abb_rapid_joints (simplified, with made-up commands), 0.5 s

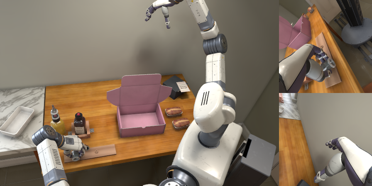R joints 141 51 -86 69 -87 108 -161, 495 -381 1355, 0 0 -100, 100 0 0, 96, tips 15 -12 123, 21 106 124, 4 106 125, -13 107 122, -28 104 102. L joints 77 40 -75 74 116 -94 -99, 553 196 881, 8 -7 -99, 66 75 0, 27, tips 15 -26 124, 24 -68 125, 6 -68 125, -9 -40 59, -21 -40 54. Torso joints 613. Base. Camera 60 585 1900, 32 -64 -70, -85 -52 9
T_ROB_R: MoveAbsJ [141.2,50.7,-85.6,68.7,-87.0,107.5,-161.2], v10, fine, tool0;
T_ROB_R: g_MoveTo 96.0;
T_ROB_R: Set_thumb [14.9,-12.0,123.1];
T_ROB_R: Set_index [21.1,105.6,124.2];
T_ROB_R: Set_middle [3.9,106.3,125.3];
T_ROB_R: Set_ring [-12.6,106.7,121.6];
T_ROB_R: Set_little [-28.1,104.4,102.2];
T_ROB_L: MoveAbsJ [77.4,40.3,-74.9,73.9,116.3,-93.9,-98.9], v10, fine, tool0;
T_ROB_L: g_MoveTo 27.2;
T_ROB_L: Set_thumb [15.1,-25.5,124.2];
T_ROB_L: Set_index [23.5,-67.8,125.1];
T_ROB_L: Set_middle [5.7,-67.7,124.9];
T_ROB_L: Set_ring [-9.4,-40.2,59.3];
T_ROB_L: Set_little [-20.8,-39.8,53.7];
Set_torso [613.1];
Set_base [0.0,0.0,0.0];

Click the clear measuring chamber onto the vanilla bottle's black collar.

T_ROB_R: MoveAbsJ [141.4,50.3,-85.6,68.0,-87.1,107.7,-161.4], v10, fine, tool0;
T_ROB_L: MoveAbsJ [80.3,46.5,-71.4,82.3,119.2,-89.4,-98.5], v150, fine, tool0;
T_ROB_L: g_MoveTo 12.5;
T_ROB_L: Set_thumb [17.9,-50.2,116.3];
T_ROB_L: Set_index [21.9,-54.7,121.3];
T_ROB_L: Set_middle [5.3,-55.2,120.1];
T_ROB_L: Set_ring [-10.0,-40.7,57.0];
T_ROB_L: Set_little [-20.9,-40.7,51.4];
Set_torso [610.6];
Set_base [0.1,0.0,0.0];
